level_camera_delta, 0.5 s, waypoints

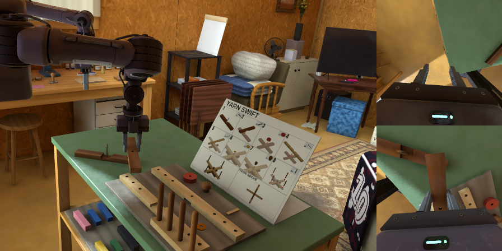R -156 552 1155, 1 100 -1, 97 0 22, 35. L -424 442 1542, 0 100 0, 28 0 -96, 52. Base. Camera 647, 3 36 93, 100 -9 0

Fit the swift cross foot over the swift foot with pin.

R400491615501540500465 L500500500 B500500500
